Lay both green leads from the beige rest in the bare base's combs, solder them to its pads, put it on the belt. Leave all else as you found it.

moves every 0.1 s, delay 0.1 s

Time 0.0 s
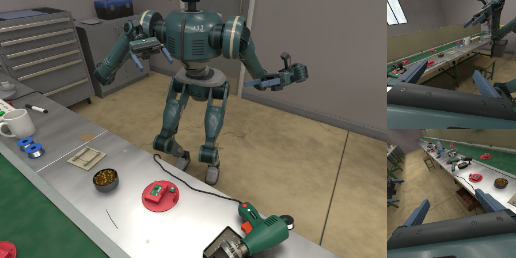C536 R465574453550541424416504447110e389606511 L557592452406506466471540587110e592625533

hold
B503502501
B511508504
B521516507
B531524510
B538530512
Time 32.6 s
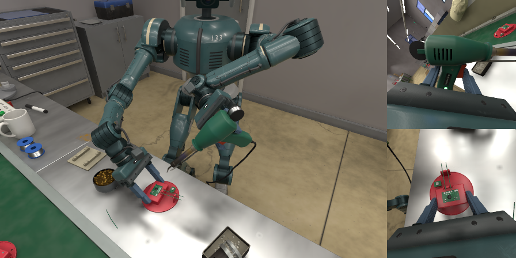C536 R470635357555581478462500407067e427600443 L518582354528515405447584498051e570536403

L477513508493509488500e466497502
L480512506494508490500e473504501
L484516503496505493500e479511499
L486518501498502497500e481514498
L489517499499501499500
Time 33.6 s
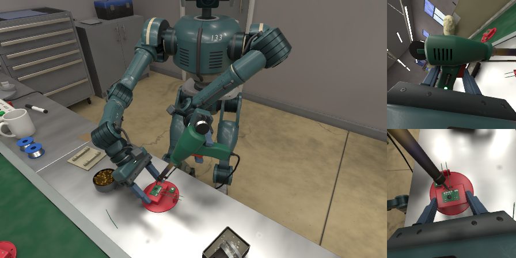C536 R470635357554581478462500407067e427600443 L505595357516500401462592494051e550542403

hold
hold
hold
hold
hold
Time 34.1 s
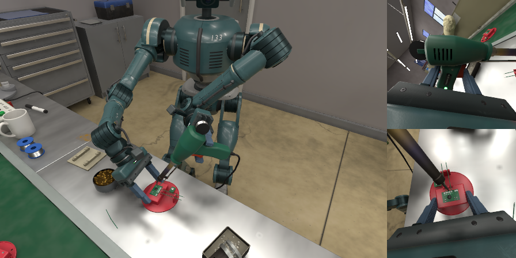C536 R470635357554581478462500407067e427600443 L505595357516500401462592494051e550542403

hold
hold
hold
hold
hold
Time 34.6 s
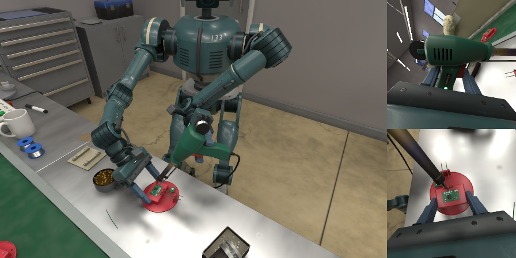C536 R470635357554581478462500407067e427600443 L505595357516500401462592494051e550542403

hold
hold
hold
hold
hold
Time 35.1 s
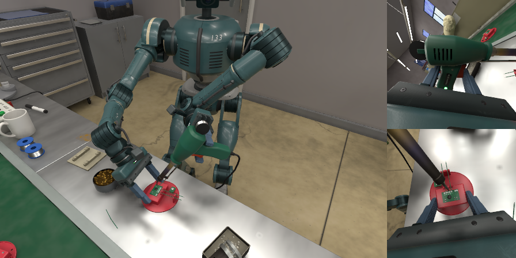C536 R470635357554581478462500407067e427600443 L505595357516500401462592494051e550542403

hold
hold
hold
L500500500
L500505499
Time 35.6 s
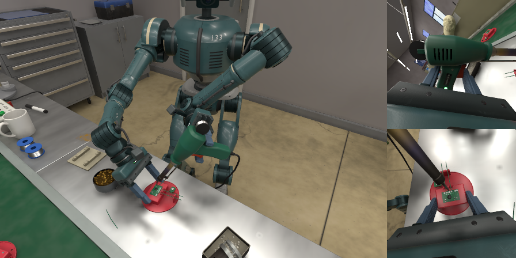C536 R470635357554581478462500407067e427600443 L505595357516500401462592494051e550542403

L501510498
L502511498
L502508498
L501505499
L500504500
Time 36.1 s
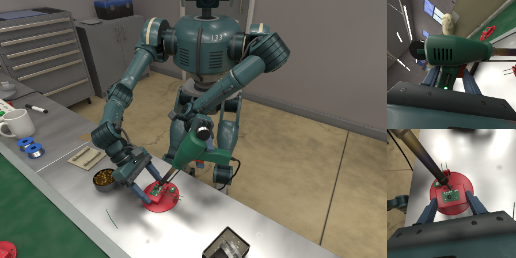C536 R470635357554581478462500407067e427600443 L506599356516500401462592494051e550545402

hold
hold
hold
hold
hold
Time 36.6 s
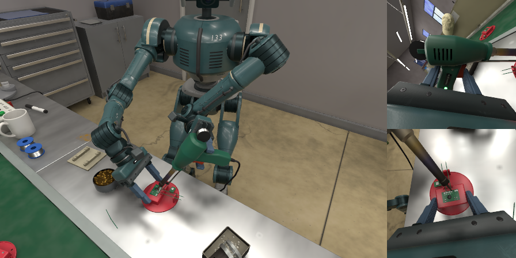C536 R470635357555581478462500407067e427600443 L506600356516500401462592494051e549546402

hold
hold
hold
hold
hold
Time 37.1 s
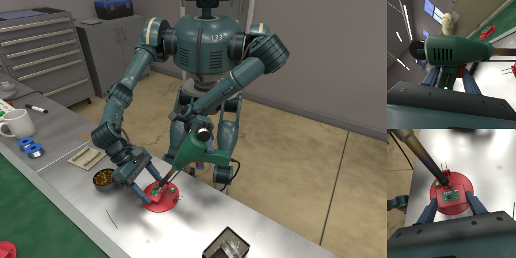C536 R470635357555581478462500407067e427600443 L506600356516500401462592494051e549546402

hold
hold
hold
hold
hold
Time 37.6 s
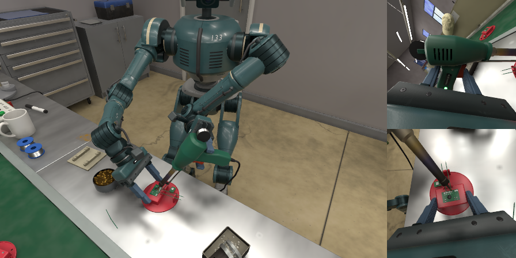C536 R470635357555581478462500407067e427600443 L506600356516500401462592494051e549546402

L500493503
L501487506
L502487509e501488503
L503491509e497489504
L502496506e496493503
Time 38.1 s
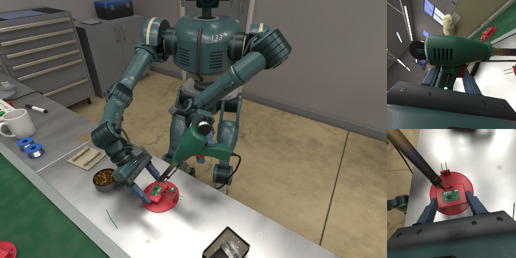C536 R470635357554581478462500407067e427600443 L506596359516500401462592494051e550543402

hold
hold
L500499500
hold
hold
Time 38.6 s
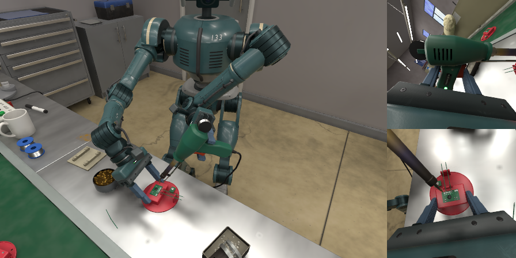C536 R470635357555581478462500407067e427600443 L506595360516500401462592494051e549541403

hold
L500499501
hold
hold
hold
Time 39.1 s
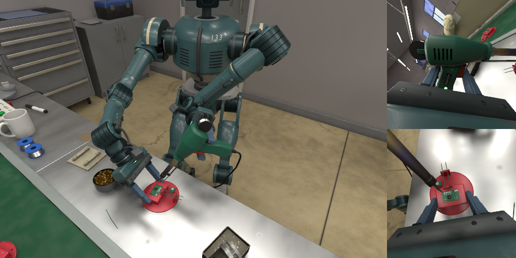C536 R470635357555581478462500407067e427600443 L506595360516500401462592494051e549541403

L499500500500500500510
L499500500500500500506
hold
hold
L501499500
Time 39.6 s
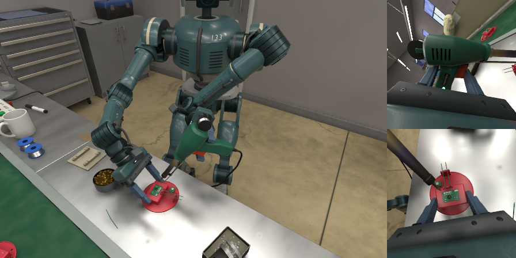C536 R470635357555581478462500407067e427600443 L506595360516500401462592494058e549541403

hold
hold
hold
L500499500500500500490
L500499500500500500490
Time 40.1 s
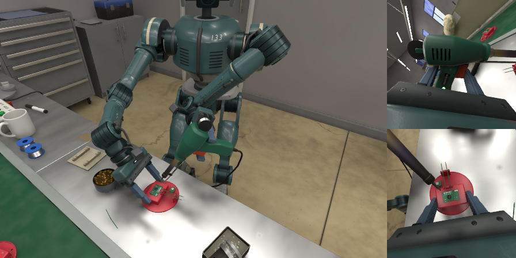C536 R470635357555581478462500407067e427600443 L506595360516500401462592494057e549541403

L499499500499500500490
L500499500499500500490
L500500500500500500490
L500500500500500500490
hold
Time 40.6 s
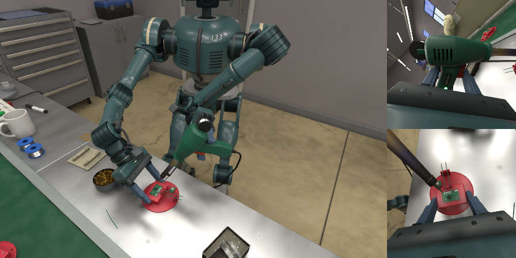C536 R470635357554581478462500407067e427600443 L506595360516500401462592494051e549541403

hold
hold
L501504499
L501509498
L501509497
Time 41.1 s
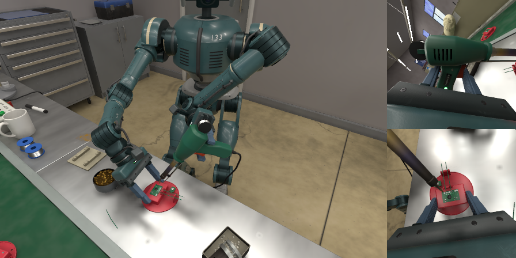C536 R470635357555581478462500407067e427600443 L507597359516500401462592494051e549541403

L500506498
L500505499
L500504500
hold
hold
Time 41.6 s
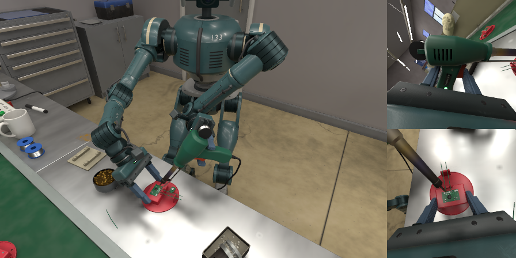C536 R470635357555581478462500407067e427600443 L507600359516500401462592494051e548544402

hold
hold
hold
hold
hold
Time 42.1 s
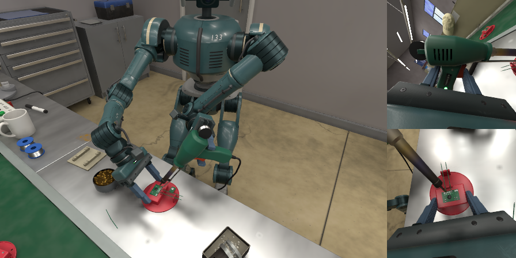C536 R470635357555581478462500407067e427600443 L507600359516500401462592494051e548544402

hold
hold
hold
hold
hold
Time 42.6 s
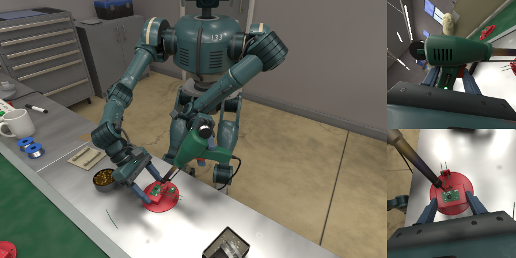C536 R470635357555581478462500407067e427600443 L507600359516500401462592494051e548544402

hold
hold
hold
L502489501
L505477501
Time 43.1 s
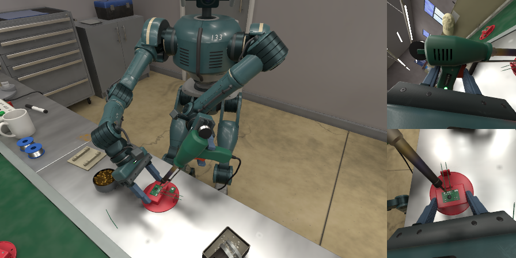C536 R470635357555581478462500407067e427600443 L507600359516500401462592494051e548544402

L509463501500499501500
L511456501
L511449499501498503500
L510445498502497504500
L509444497503496505500
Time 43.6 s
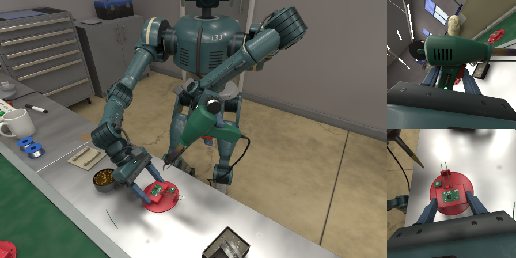C536 R470635357555581478462500407067e427600443 L512578359518502402460591495051e558531406

L509447497503496505500e525471517
L511454496503496506500e523478516
L513463495503495508500e522485512
L517477493505493510500
L519488492506492511500
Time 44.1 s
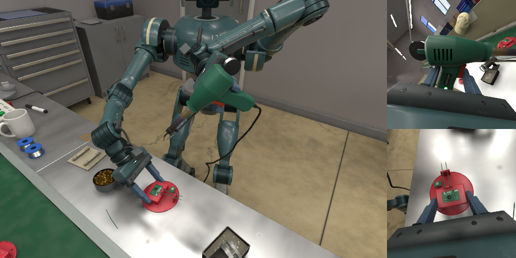C536 R470635357554581478462500407067e427600443 L518555357525512404450586497051e571518413

L522500492507491512500
L524508491508490513500
L525513491508490514500
L525515491508490514500
L525515492509489514500
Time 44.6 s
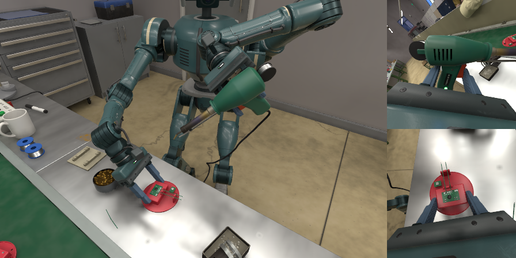C536 R470635357555581478462500407067e427600443 L530557352536532412431573498051e581521413

L524515492509489514500
L524515492509490514500
R500498500 L524514492508490514500
R500489500 L524514492508489514500e516508502
R500479500 L523514492509489514500
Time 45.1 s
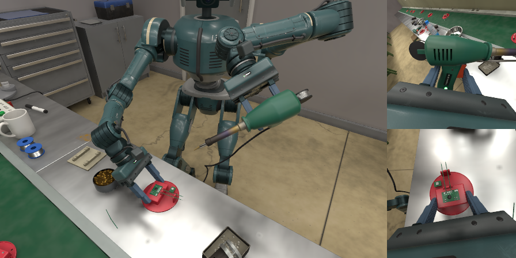C536 R470634357554581478462500407067e427600443 L542566347540555427416553494051e591527412

R496473500500502500500 L523514492509490514500
R489474499500505500500 L523514492508490514500
R475479498500511500500 L522516492508490514500
R463485497500516500500 L520519493507491513500
R456488496500519500500e481503513 L517526494507492511500
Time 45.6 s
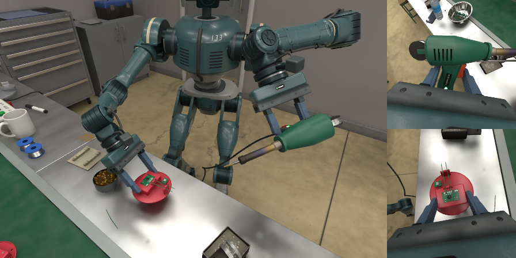C536 R463622357551581472452500412067e422597443 L554574343535576445407532484051e599533413

R455490496500519500500 L515532495506493509500
R454491497500520499500 L512540496505494508500
R455492497500520499500 L510546497503495506500
R455494497500520500500 L508551497503496505500
R455496496500520500500 L506555498503497505500e503520496
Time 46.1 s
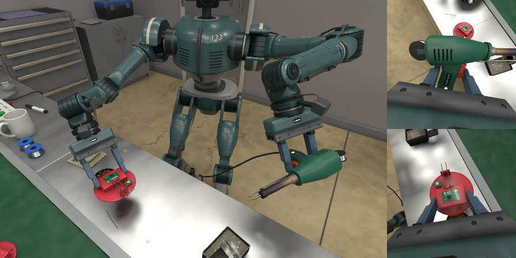C536 R440617355539581455424500435067e412597450 L561594340529585456405520475051e604542412

R454498497500519500500 L506555498502497504500e502520496
R454500498501519500500 L505551498502497503500e500518496
R454500498501520500500 L499542496501498503500
R454500497500520500500 L492532494501499502500
R453501498500520500500 L488520494
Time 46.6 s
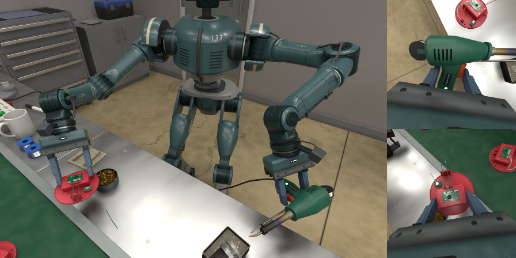C536 R416617353520581445406500466067e406596455 L563621339525589461405514471051e604553409

R454503498500520500500 L489511495
R454504499500520501500 L494504497
R455506499500520501500 L498501499
R454508499500520500500
R454510499500520500500e502497496
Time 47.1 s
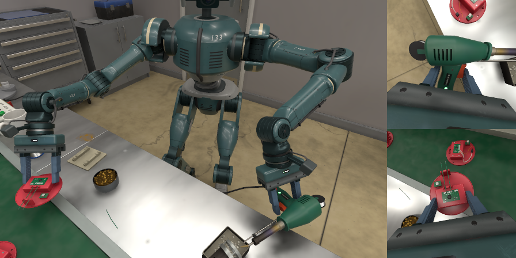C536 R392619352499581441400500501067e402593457 L559626337525589462405514471051e600556406

R455510499500519500500
R458511500500518500500
R466512500500515500500
R477514500500511500500
R488514499
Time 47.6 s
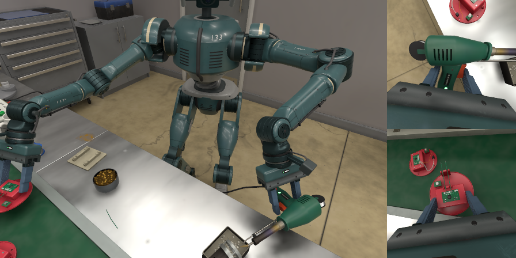C536 R371625352482581444405500532067e403590454 L559626337525589462405514471051e600555406

R495513500500502501500
R500508500
R501503500
hold
hold
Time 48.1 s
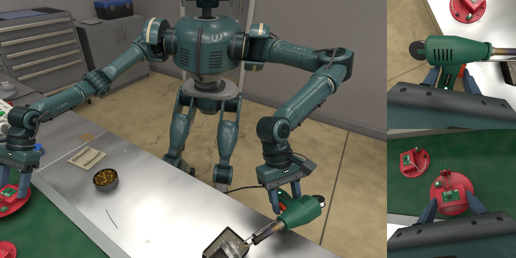C536 R368629352479581445406500535067e405591453 L559626337525589462405514471051e600555406

R500503500 L492500496
R500506500 L483500491
R500508500 L474501487
R500507501 L470501485
R500506501 L469501484
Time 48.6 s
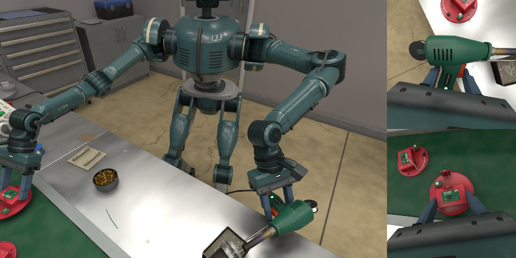C536 R368632352479581445406500535067e405591453 L552626333525589462405515471051e594556403

R500505500 L472501485
R500504500 L478501488
R500502500 L483500491
R500502501 L487500494
R500502500 L489501495
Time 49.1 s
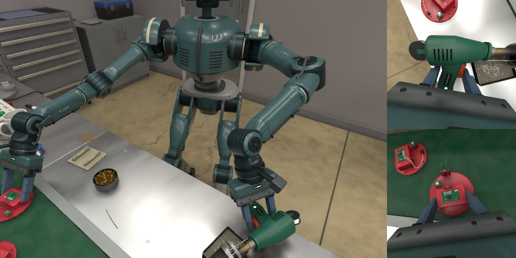C536 R368634352479581445406500535067e405592453 L540627326525589462405514471051e579559399

R500502500 L491501496
R500502500 L491501496
hold
hold
L499502500
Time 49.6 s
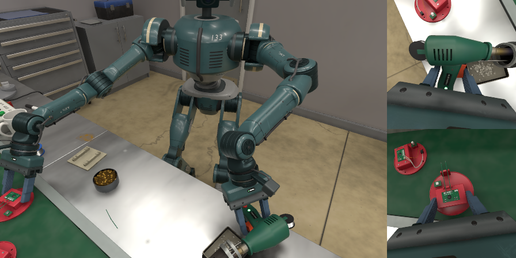C536 R369634352479581445406499535067e405592453 L536627324525589461405514471051e574560398

hold
hold
hold
hold
hold
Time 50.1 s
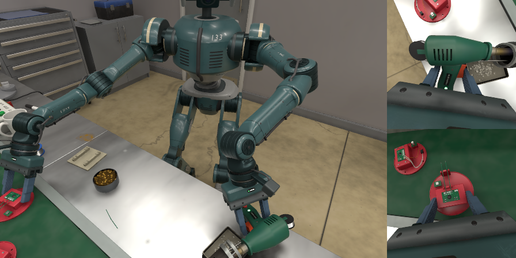C536 R369634352479581445406499535067e405592453 L536627324525589461405514472051e574561398

R500501500500500499519 L499500501500500500529
L499499500
hold
R499498501 L500499501
R501491505 L498491504
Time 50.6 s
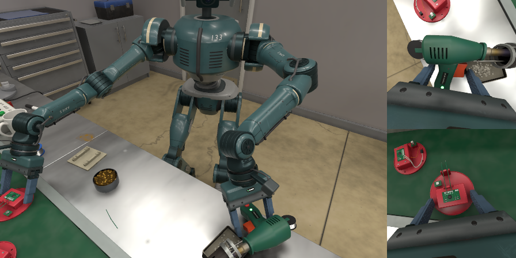C536 R369634352479581445406500535086e405593453 L535627324524589461405514472079e573560398

R504482511 L496482508
R507475516 L493473512
R508472520 L493469516
R510468523 L495466521
R512467526e486502521 L500466524e513476507
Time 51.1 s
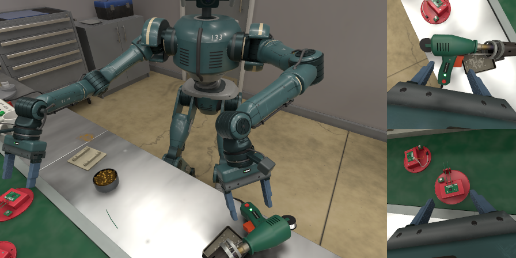C536 R372624360479581445406500535086e399594461 L533615330525589461405514472080e576554399

R512469525 L502469525
R511474521 L503474523
R509481515 L502481517
R506488510 L502488511
R503495505 L501495505
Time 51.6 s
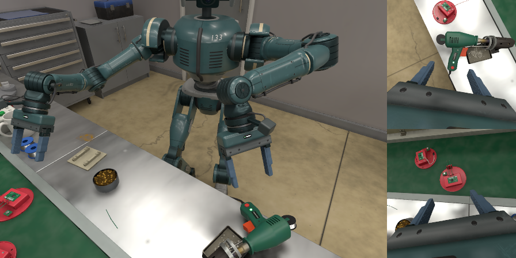C536 R377610370479581445406500535086e393594470 L534601341525589461405514471080e584545402

L500499502
R500500500
hold
hold
hold
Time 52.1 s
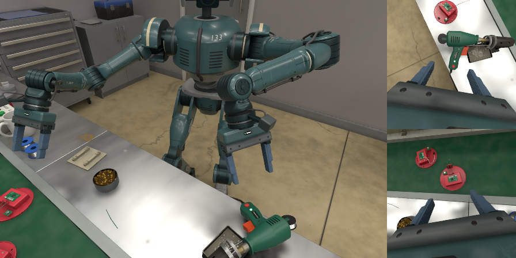C536 R378609371479581445406500535086e393594471 L534601342525589461405514471080e585544403

hold
L500501499
hold
hold
hold
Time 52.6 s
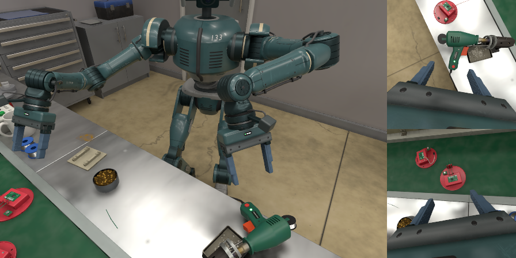C536 R377609371479581445406500535086e393594471 L534601342525589461405514471080e584544403

hold
hold
hold
hold
hold
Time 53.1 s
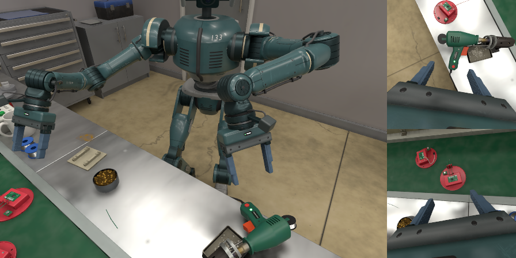C536 R377609371479581445406500535086e393594471 L534601342525589461405514471080e584544403

hold
hold
hold
hold
hold
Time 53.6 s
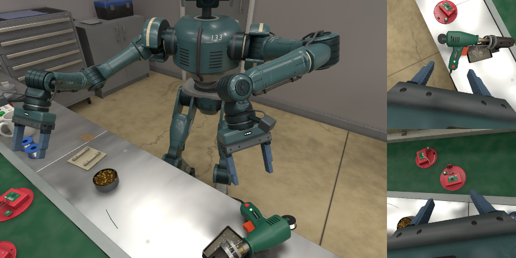C536 R378609371479581445406500535086e393594471 L534601342525589461405514471080e584544403

hold
hold
hold
hold
hold
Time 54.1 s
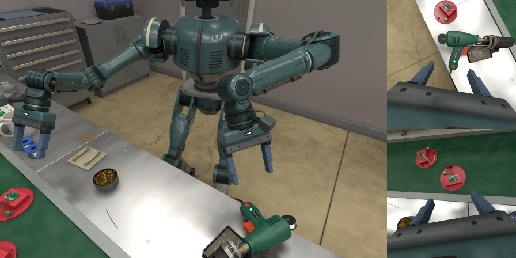C536 R378609371479581445406500535086e393594471 L534601342525589461405514471080e584544403

done
